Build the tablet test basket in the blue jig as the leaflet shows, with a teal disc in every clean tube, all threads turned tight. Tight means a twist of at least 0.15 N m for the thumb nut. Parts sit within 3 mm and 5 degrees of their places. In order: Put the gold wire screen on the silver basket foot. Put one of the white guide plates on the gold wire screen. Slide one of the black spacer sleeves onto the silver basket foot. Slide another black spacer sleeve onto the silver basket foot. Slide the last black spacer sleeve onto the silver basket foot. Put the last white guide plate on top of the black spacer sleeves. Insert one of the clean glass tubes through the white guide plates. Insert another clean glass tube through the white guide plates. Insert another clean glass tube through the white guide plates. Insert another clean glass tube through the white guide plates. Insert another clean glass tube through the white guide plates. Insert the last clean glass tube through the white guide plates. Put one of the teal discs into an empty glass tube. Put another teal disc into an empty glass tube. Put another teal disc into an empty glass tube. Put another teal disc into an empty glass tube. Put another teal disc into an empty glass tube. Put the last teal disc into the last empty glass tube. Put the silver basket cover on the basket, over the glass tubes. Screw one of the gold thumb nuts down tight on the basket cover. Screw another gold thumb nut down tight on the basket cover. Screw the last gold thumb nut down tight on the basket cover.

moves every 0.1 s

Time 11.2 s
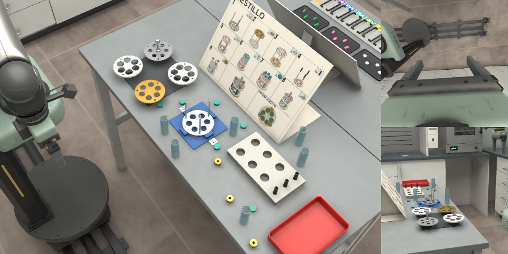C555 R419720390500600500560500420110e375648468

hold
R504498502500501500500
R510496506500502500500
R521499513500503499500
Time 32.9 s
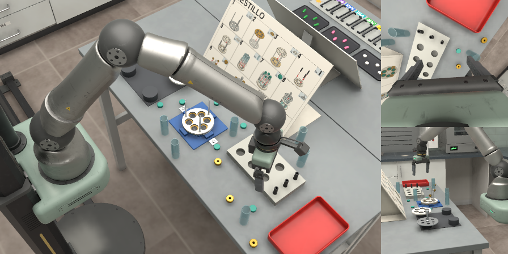C555 R552762400511599496462500408110e465665420

hold
hold
hold
hold
hold
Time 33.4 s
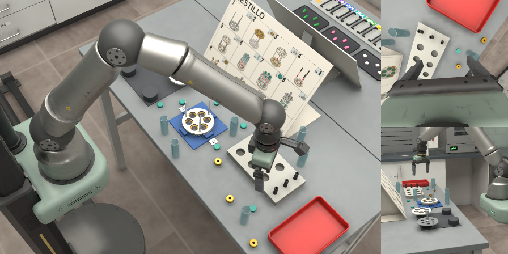C555 R552762400511599496462500408110e465665420

R502497500500498501500
R504495499501496501460
R508500498501492502460
R511509497501489504460
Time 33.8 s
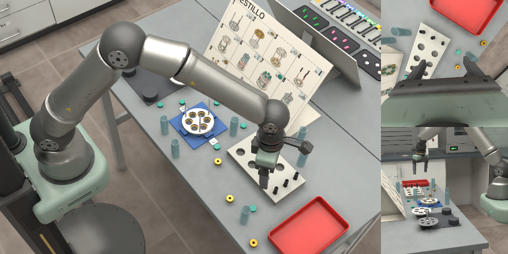C555 R554761400510599497468500405077e467666419

R514517498501486505460
R514521496501485505460
R512526497501487505500
R511529497501489504500
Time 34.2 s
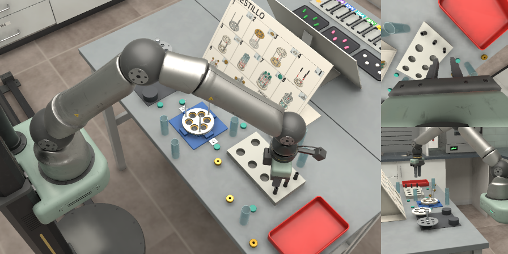C555 R560770398502600500488500401028e477675415

R507524499500493502500
R502517499
R500508500
R500503500500500500500
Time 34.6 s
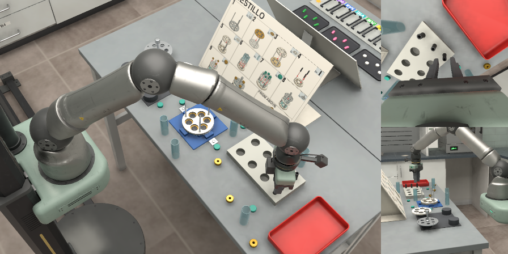C555 R562778398500600500495500400028e482680414

hold
hold
R500505500
R499510499
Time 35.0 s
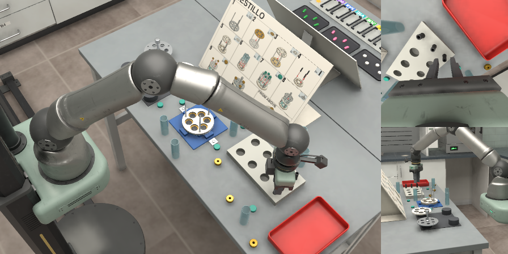C555 R562780398500600500495500400028e482680414

R499513500
R500511500
R501506500
hold
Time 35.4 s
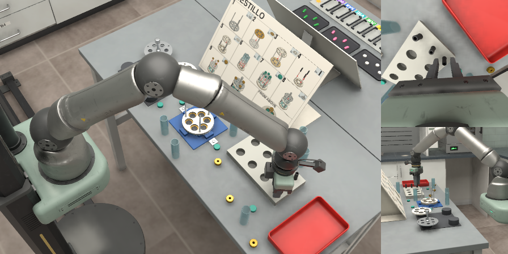C555 R562783398500600500495500400028e483682414

hold
R500500500500500500479
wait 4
R500500500500500500497
hold
R500500500500500500497
R500500500500500500497
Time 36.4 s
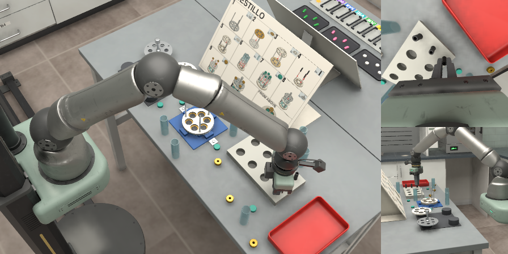C555 R562783398500600500495500400010e483682414

R500496500500500500497
R500488500500500500497
R499475500500500500497
R499462501500500500497
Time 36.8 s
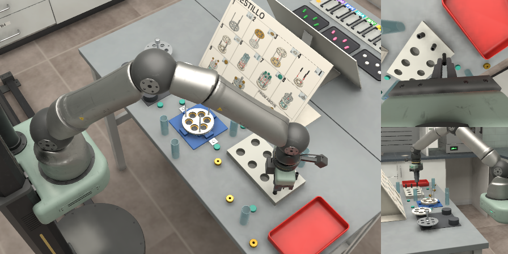C555 R561775398500600500495500400010e481680414

R495456505500500500497
R489456512500500500497
R481463520500500500497
R473476529500500500497
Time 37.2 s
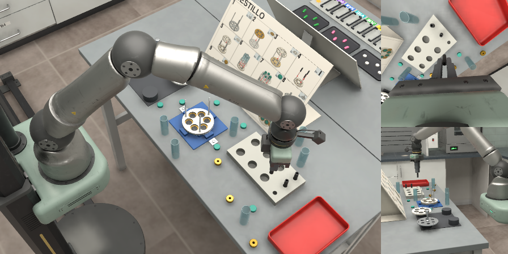C555 R555758405501600500495500400010e472670417

R467486534500500501497
R465491536500500501497
R465493536500500500497
R465493537501500500497
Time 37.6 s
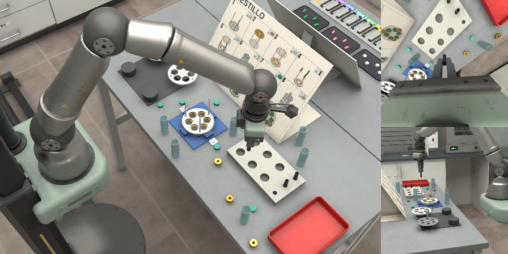C555 R539754421501600500495500400010e458660423

R465492537501500501497
R466493537500500501497
R465493537500500500497
R465493536500500500497
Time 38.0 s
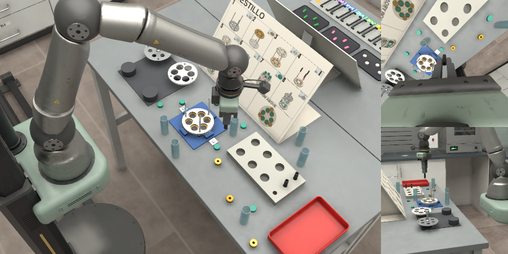C555 R524751437501600500495500400010e444653427

R465492536500500501497
R466493537500500501497
R465493536500500500497
R465493536500500500497
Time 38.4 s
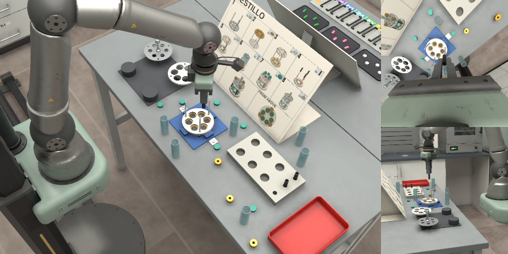C555 R508747453501600500495500400010e432649428

R467498535500500501497
R470507532501500501497
R478514523501500501497
R490516511
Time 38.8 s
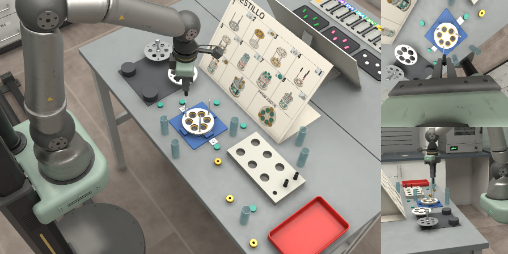C555 R497751465500600500495500400010e426648428

R498513503
R499506500500500500497
R499501500500499500497
R500500500500499500497
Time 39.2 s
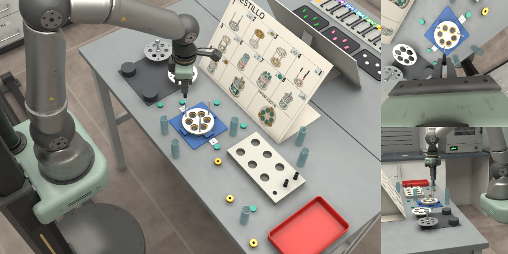C555 R496754465500600500495500400010e427649429

R501500500500500500497
R501499500500501500497
R500500500500500500497
R500500500500500500497
R500500500500500500497
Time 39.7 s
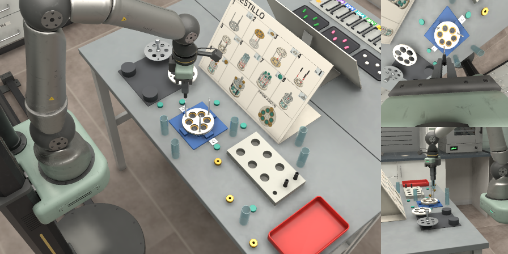C555 R496753465500600500495500400010e427649429

R500502500500500500497
R499507500500500499497
R499510500500500499497
R500509500500500500497
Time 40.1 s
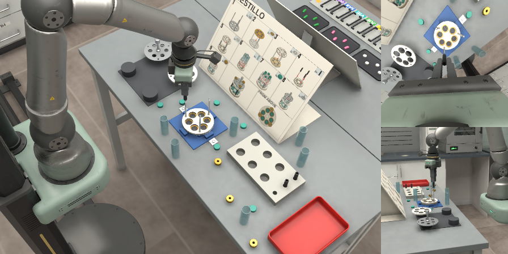C555 R496757465500600500495500400010e428649430

R500511500500500500497
R500516500500500500497
R500521500500500500497
R500527500500500500497
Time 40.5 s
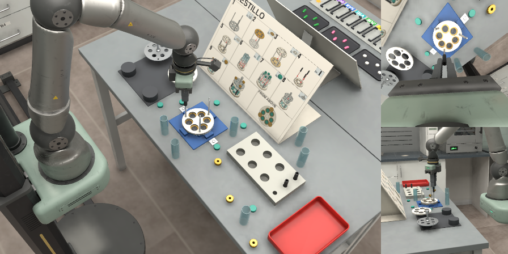C555 R496765465500600500495500400010e432650432

R500529500500500500497
R500529500500500500497
R500524499500500500497
R500516500500500500497
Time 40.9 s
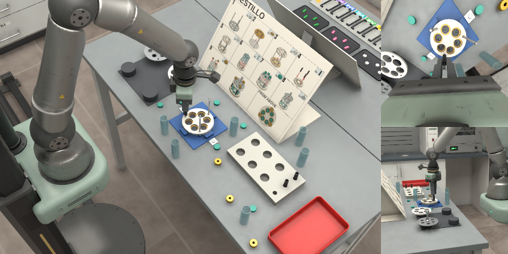C555 R496776465500600500495500400010e439653436

R499509500500500500497
R500503500500500500497
R500500499500500500497
R500500499500500500497
R500500500500500500497
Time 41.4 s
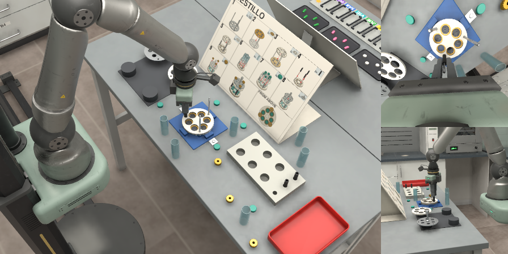C555 R496778465500600500495500400010e441653436

R500500500500500500514
hold
hold
hold
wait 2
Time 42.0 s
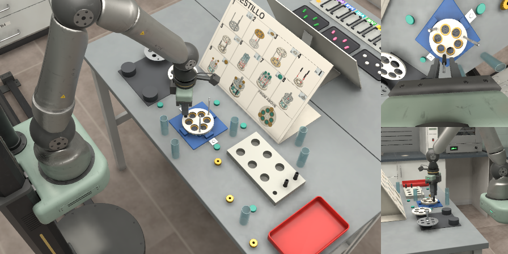C555 R496778465500600500495500400024e441653436

R500490500
R500479500
R500465500
R504457498
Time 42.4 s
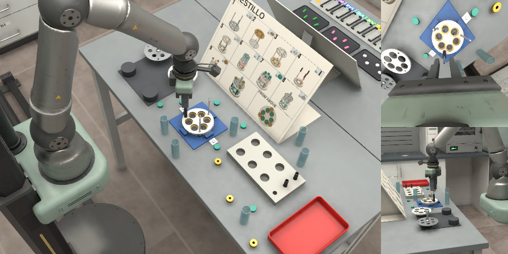C555 R496766465500600500495500400024e435651433

R517467485500499500500
R533485472500499500504
R541498465500499501500
R542503464500499500500
